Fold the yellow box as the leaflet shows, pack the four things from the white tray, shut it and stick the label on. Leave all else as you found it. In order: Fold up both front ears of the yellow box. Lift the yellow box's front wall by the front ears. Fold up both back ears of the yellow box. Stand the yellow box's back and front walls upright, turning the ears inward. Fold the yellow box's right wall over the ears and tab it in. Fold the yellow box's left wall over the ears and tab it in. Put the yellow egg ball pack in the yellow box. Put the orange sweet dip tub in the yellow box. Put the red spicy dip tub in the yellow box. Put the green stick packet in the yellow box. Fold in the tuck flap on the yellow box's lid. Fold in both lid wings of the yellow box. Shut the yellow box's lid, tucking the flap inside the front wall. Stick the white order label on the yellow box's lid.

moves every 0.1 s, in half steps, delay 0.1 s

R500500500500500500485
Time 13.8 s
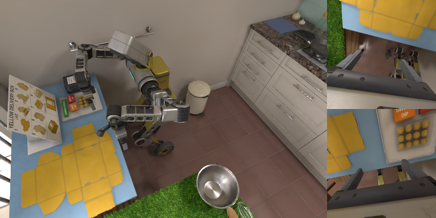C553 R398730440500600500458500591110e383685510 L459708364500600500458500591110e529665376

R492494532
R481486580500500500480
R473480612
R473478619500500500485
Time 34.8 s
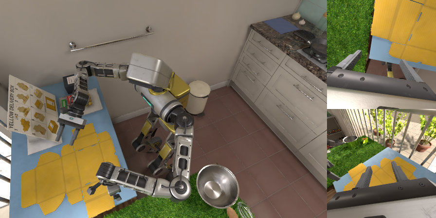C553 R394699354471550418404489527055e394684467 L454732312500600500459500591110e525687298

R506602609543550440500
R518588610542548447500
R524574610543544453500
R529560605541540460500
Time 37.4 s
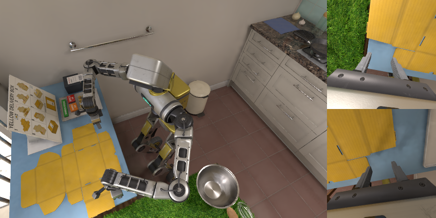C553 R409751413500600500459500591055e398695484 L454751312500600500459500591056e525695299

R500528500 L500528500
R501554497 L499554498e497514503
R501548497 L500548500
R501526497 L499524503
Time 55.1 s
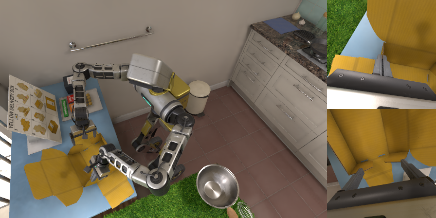C553 R399737377481597486422477442105e394678455 L421742324454582465440501580002e505682304

R497522499511500486500 L511502515484504522500
R500524500511500484500 L504502509493504509500
R501520502507500491500
R501516502 L497500503499502498524
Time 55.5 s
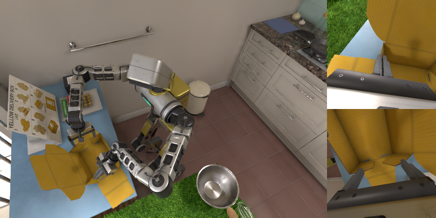C553 R399739377493600495420492441105e394679451 L424743326440566455440500580002e508686303

Le495494502
L498500501
R503514503502500499500
L499502498500500500508
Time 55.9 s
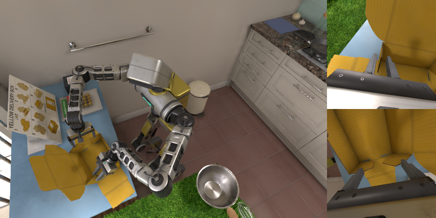C553 R399739377493600495420491441106e395679451 L424742327440567456441501581026e507685303

R504514505
R508516508500500500489
R513516510 L504502505502500499500
R514516511502500499487 L511506510503500497500
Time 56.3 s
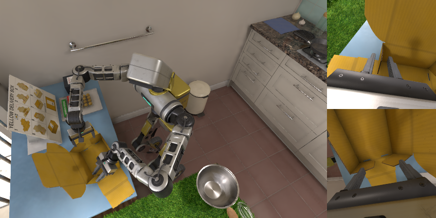C553 R399740377493600495420491441096e394679451 L424743327440567456441501581034e507685303

R514518511503500497500 L516510512504500494500
R514520511504500494488 L519510514504500494500
R514522511506500493500 L519512514505500496500
R513522510508500492491 L517514514505500496500
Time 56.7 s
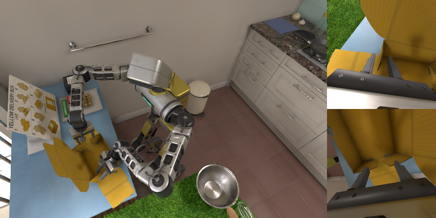C553 R401740379495600495420493441071e394680452 L428745330443570458441500581034e508686303

R513526510509500490500 L515516513502500495500e499500498
R510524509507500491493e500506496 L514518511502500495500e495500502
R510524509 L510516509505500496500
L508514508
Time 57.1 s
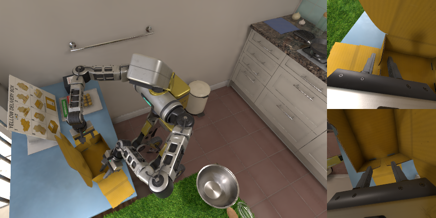C553 R403741380499600499419499441053e394680451 L431748332445573459441501581034e508687303

L506512504501500497500
hold
hold
R505522507503500497497
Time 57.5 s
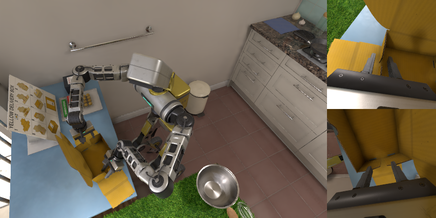C553 R403741380500600499419499441053e394680451 L433750333446574460441500581034e508688303

R507524506505496496500
R505524507505494496497 L500500500500498500500
R505524507505496496500 L501500502
R505524507507498495500 L501502502502498499500
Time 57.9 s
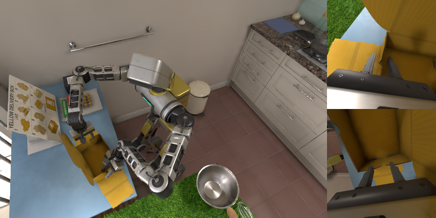C553 R403741380501600500421501439046e395680451 L433750333446574460440500580034e508688303

R505524507506498493500 L503502501502496499500
R505526507506498493500 L502500499500496500466
L500500500
hold
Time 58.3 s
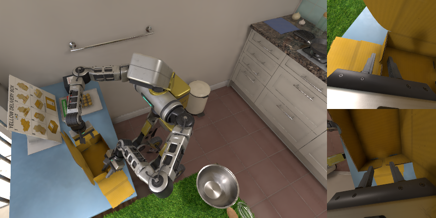C553 R404741380505600503421506439045e395680450 L434750333447574459438500579019e507688303

hold
hold
hold
R501520508504500498500
R494496522504506498500
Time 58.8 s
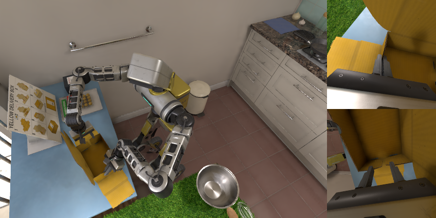C553 R404741380505600503421506439045e395680450 L434750334447574459438500579002e507688303

R483470540502518499493
R471464558501550502500
R463480571502582504485e499484577
R453510566502596504500
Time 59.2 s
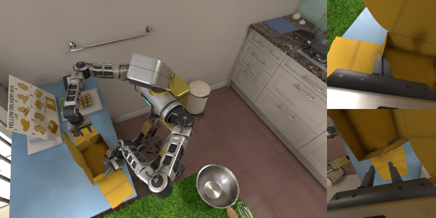C553 R399736390505600503407506463025e394679458 L434750333447574459439500579002e507688303

R443530555500596504485
R438542549500596504500
R437544545502598504493
R437546545502598505500e505512531
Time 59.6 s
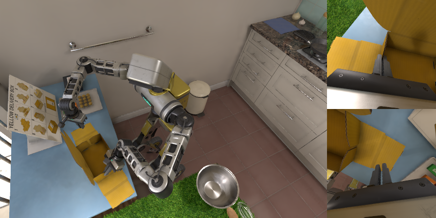C553 R388742401503600500404503527006e395680473 L434750333447574459439500579002e507688303

R439546544501590506500e505506526
R447538538500558504500e503512523
R461528530501522502500e505516515
R478516514e502506505
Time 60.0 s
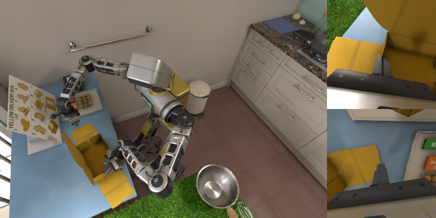C553 R375751411500600500437500578000e396683479 L434750333447574459439500579002e507688303

hold
hold
hold
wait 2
R502518499
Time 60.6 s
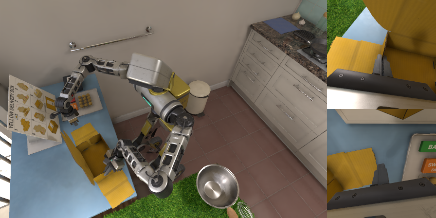C553 R373753413500600500439500579000e396684479 L434750333447574459439500579002e507688303

R504536498
R502534499
R501522497
R505510491
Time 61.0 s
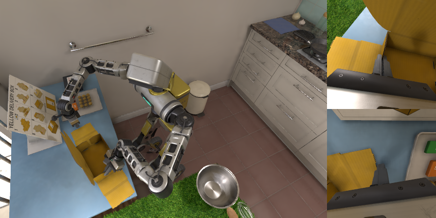C553 R373759413500600500439500579000e396686479 L434750333447574459439500579002e507688303

R509504490
R507500491
R504498494
R504490494
